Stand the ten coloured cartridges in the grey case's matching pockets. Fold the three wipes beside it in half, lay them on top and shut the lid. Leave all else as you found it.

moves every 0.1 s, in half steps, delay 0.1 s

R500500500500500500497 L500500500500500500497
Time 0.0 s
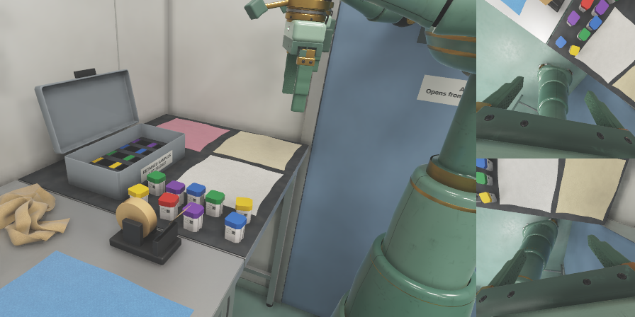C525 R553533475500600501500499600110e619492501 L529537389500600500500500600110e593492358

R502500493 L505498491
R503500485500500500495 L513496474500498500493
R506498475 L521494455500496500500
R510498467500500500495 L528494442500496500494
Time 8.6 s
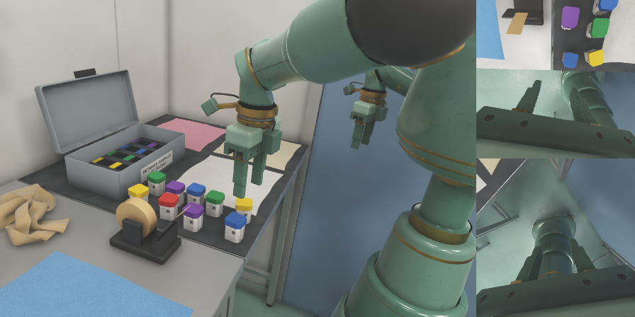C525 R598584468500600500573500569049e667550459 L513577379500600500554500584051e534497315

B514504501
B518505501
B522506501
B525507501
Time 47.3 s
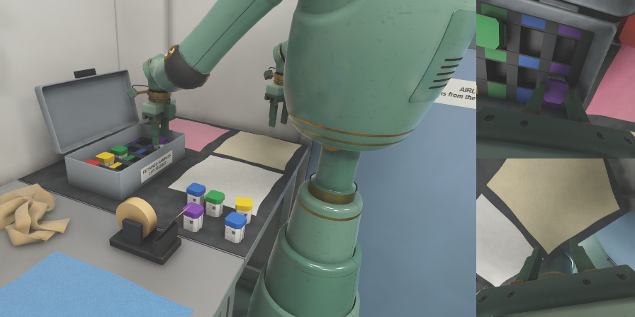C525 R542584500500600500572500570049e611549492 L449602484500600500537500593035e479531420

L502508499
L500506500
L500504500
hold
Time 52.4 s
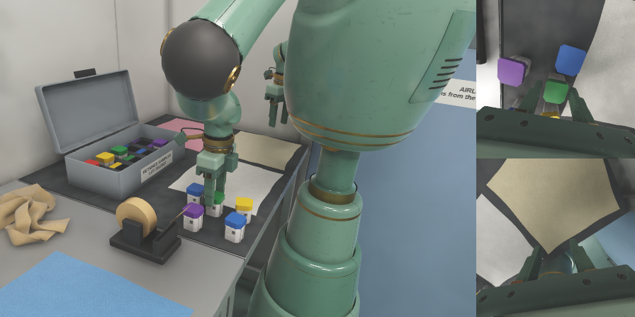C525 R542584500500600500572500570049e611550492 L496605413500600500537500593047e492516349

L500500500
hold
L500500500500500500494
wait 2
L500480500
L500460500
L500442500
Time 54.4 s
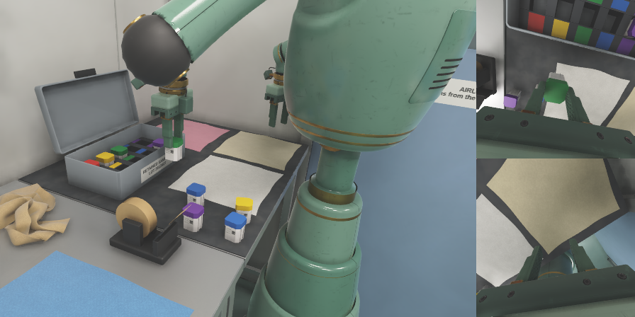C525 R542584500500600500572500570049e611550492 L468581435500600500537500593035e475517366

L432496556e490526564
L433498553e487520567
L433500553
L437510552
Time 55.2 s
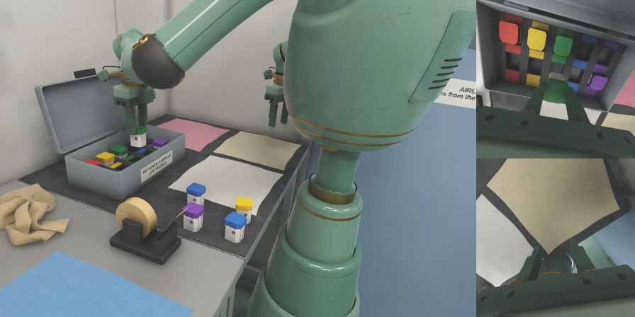C525 R542584500500600500572500570049e611550492 L439586459501600500537500593035e471525394

L500538497
L502522499
L502508499
hold
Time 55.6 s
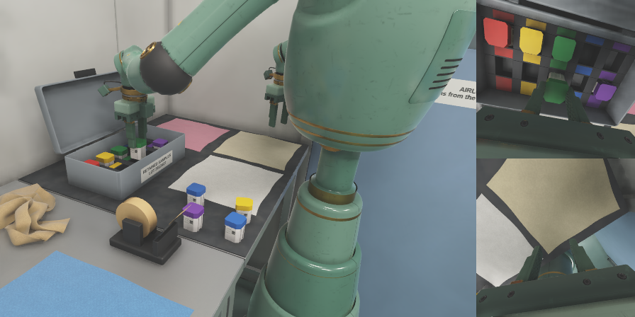C525 R542584500500600500572500570049e611550492 L439594459500600500537500593035e473528396

hold
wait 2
L500500500
L499504498
L499506498
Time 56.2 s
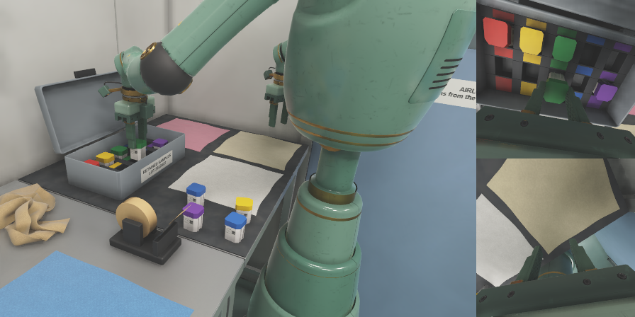C525 R542584500500600500572500570049e611550492 L439594458500600500537500593035e473528396

L500510500
L500510500
L500510500
L500510500
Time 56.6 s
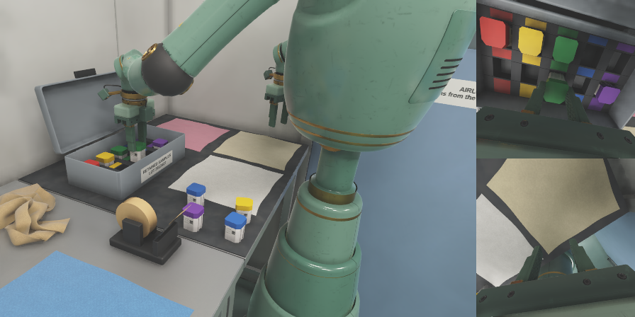C525 R542584500500600500572500570049e611550492 L439596458500600500537500593035e474529396

L501510502
L501510502
L500510500
L500510500
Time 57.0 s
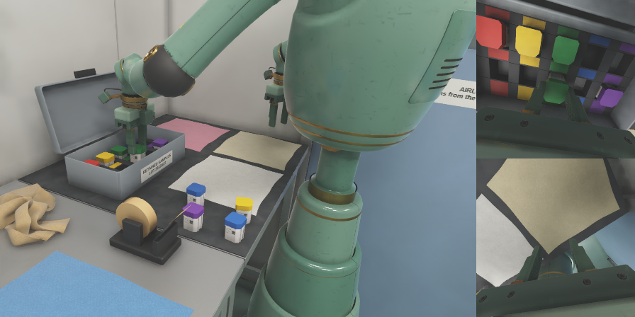C525 R542584500500600500572500570049e611550492 L439599459500600500537500593035e474529397

L502510499
L502510499
L500510500
L500510500
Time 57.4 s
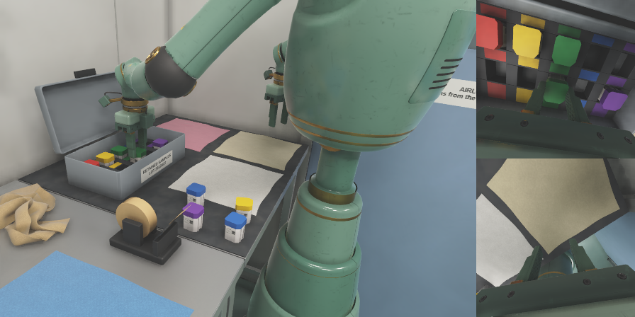C525 R542584500500600500572500570049e611550492 L439601458500600500537500593035e475530398

L500508500
L500506500
L500504500
hold
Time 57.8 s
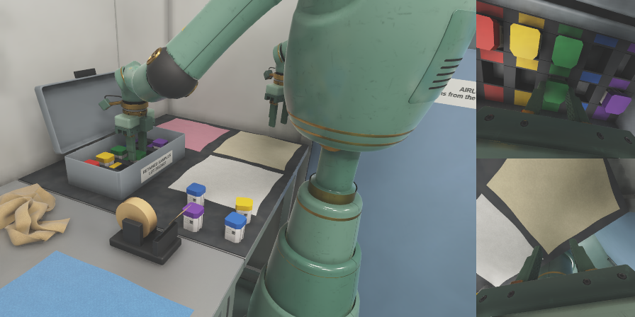C525 R542584500500600500572500570049e611550492 L439603458500600500537500593035e475530399

hold
L502500499500500500510
L502500499500500500507
hold
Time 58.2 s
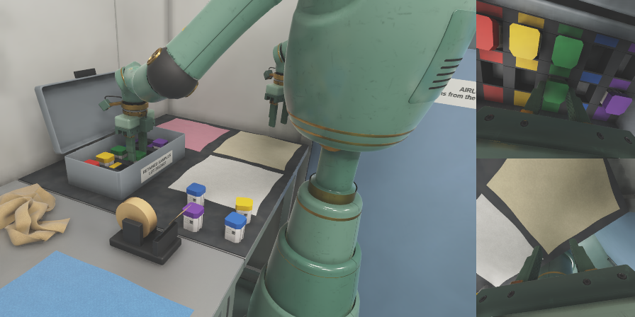C525 R542584500500600500572500570049e611550492 L439604458500600500537500593045e475530399

hold
hold
hold
hold
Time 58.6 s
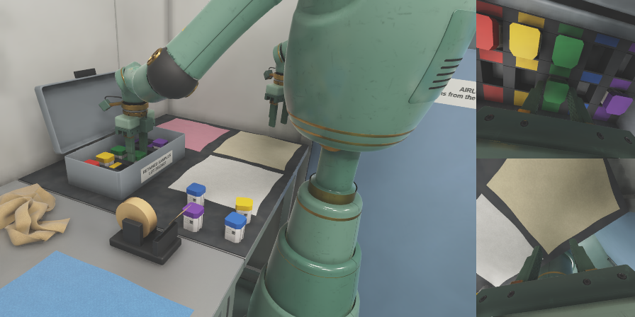C525 R542584500500600500572500570049e611550492 L439604458500600500537500593042e475530399

hold
L500480500
L500460500
L502444499
L508436494500498500500
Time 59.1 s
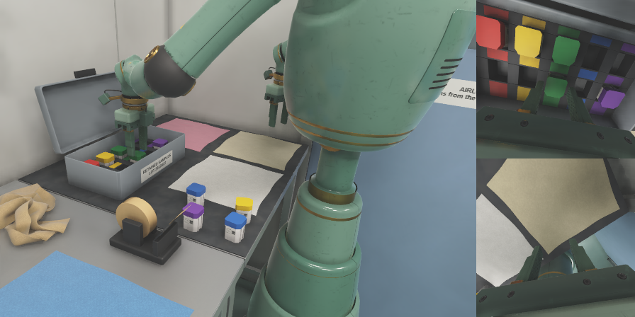C525 R542584500500600500572500570049e611550492 L439598458500600500537500593042e474529397

L529444482500496500500
L551462465500494500500
L565482453499492498500
L571496451499490498500
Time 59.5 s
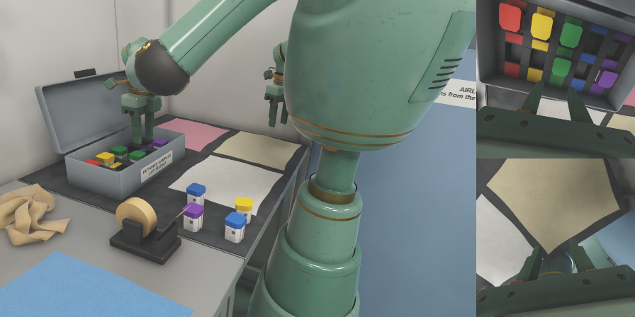C525 R542584500500600500572500570049e611550492 L446587453499600501533500594042e473526388

L574504452499490498500e524496440
L574506452499490498500e525496442
L573504450499490498500e524490443
L573504450499490498503
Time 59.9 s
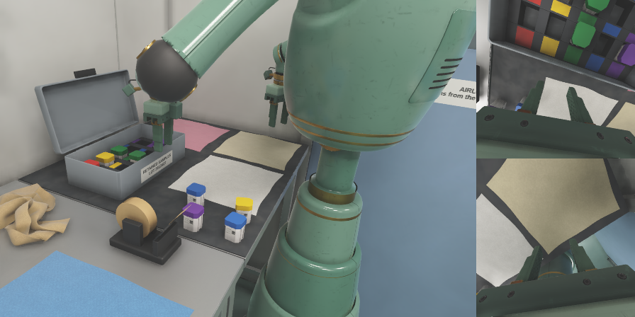C525 R542584500500600500572500570049e611549492 L462588443499600500526500597042e478525374

L573504450499490498500
L573504450500490497500
L573504450500490500500
L574504452500492500500
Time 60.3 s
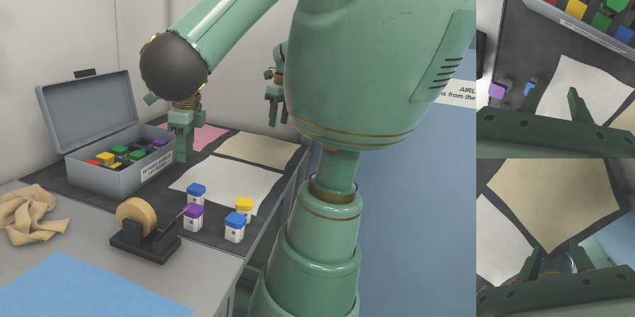C525 R542584500500600500572500570049e611549492 L478589432499600500519500598045e482521363

L572502453499492498500
L571502451499490498500
L570504453500490500500
L571504451500490500500
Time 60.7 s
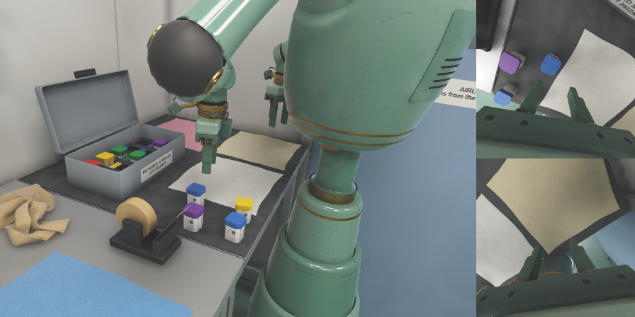C525 R542584500500600500572500570049e611549492 L494590422499600500512500599045e487517353

L571502451500490500500
L568506454500492500503
L559518461499492498500
L546530471499494498500
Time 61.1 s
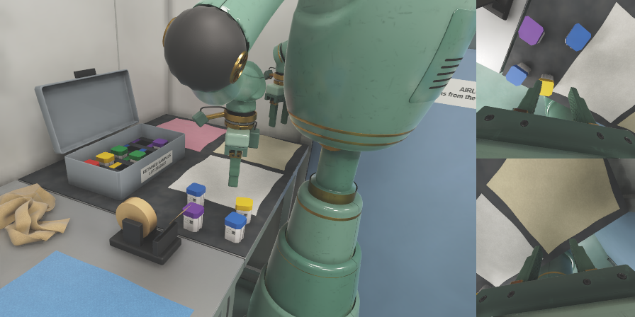C525 R542584500500600500572500570049e611549492 L509591412499600500505500600048e494513345

L526534482
L511532491
L503518498
hold
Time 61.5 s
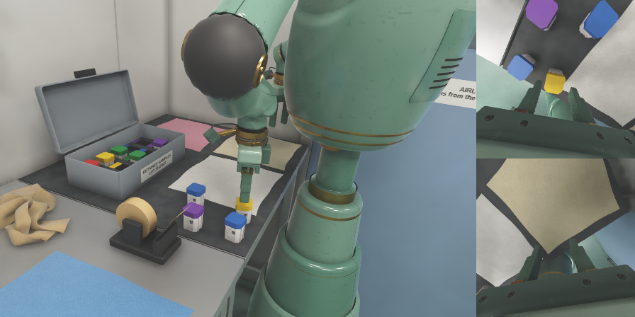C525 R542584500500600500572500570049e611549492 L513598408500600500503500600048e499514344

hold
L500506500
L499514498
L500524497
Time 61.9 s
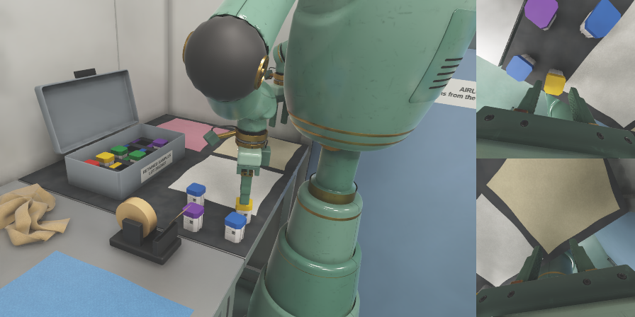C525 R542584500500600500572500570049e611549492 L513599408500600500503500600048e500515344

L502528499
L500522500
L500514500
hold
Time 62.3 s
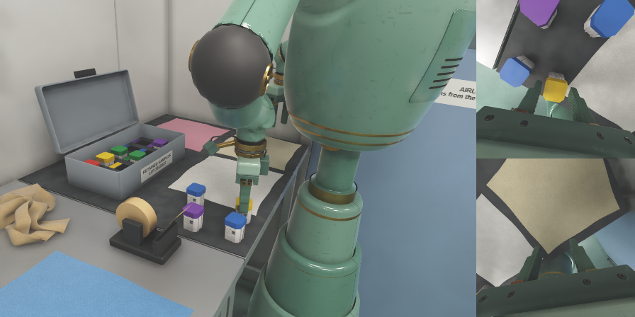C525 R542584500500600500572500570049e611549492 L513604408500600500503500600048e501517345

L500502500
hold
hold
L500498500502500499483
hold
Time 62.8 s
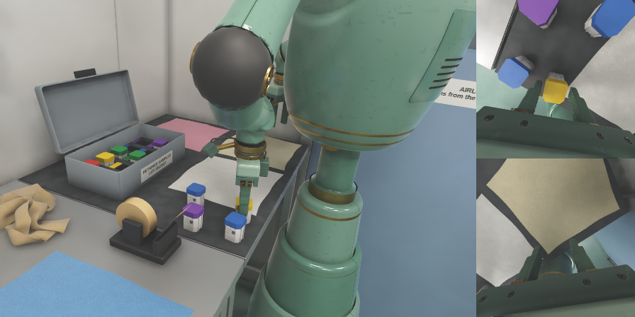C525 R542584500500600500572500570049e611549492 L513605408500600500503500600043e502517345

hold
hold
L502500499500500500494
hold
L500500500
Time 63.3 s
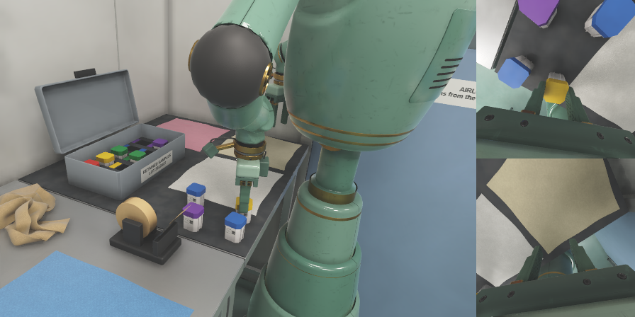C525 R542584500500600500572500570049e611549492 L514605408500600500503500600035e501517345

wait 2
L500482500
L500462500
L501444502
L497434502
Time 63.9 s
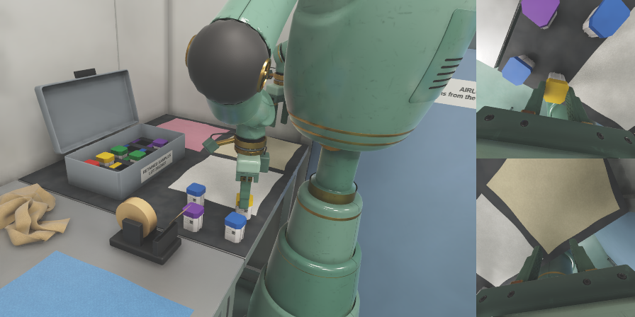C525 R542584500500600500572500570049e611549492 L513601408500600501503499600035e500515344

L479438509498504501500
L458450521498508501500
L440466530500512500500
L428480534500514500500
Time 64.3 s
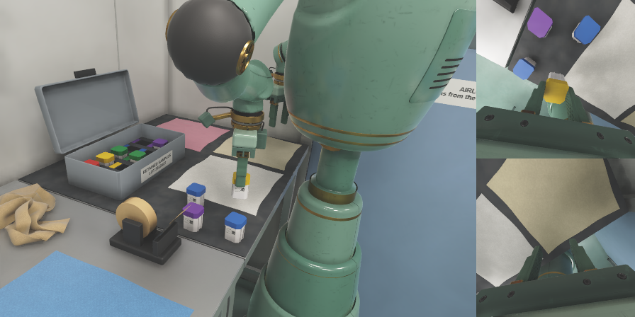C525 R542584500500600500572500570049e611549492 L509588410500600500506500600035e494510343

L423488535500514500500
L423488535500514500500
L425488537500514500500
L425488537501514502500
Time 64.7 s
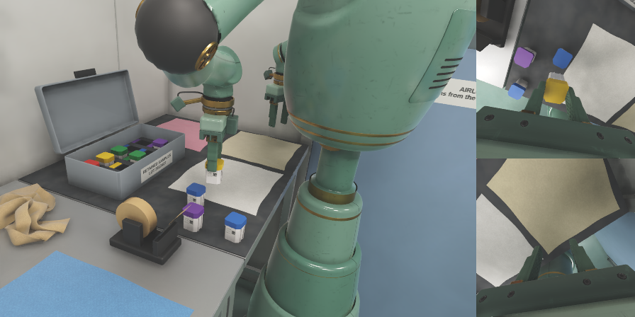C525 R542584500500600500572500570049e611549492 L493585418500600500517500599035e484509349

L425488537501514502500
L423486535500516500500
L426488536500516500500
L425490537500514503500
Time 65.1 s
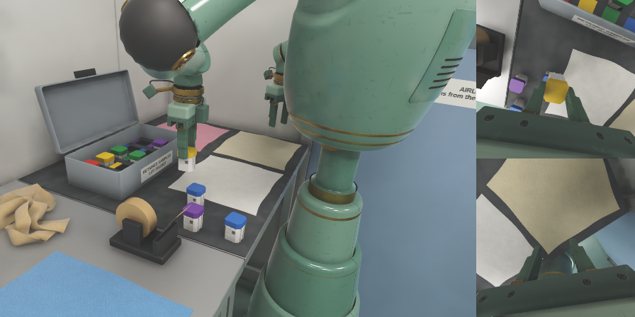C525 R542584500500600500572500570049e611549492 L478582425500600500526500597035e478510355

L425490537500510503500
L425492537501508502500
L425496537e488526543
L423498535
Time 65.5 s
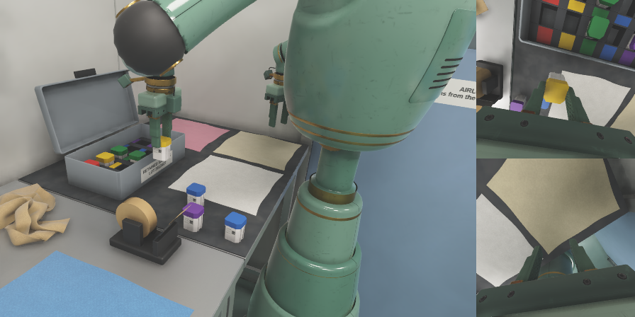C525 R542584500500600500572500570049e611549492 L459580433500600500536500593035e474513364

L423498535
L426500536
L430510535
L438524528
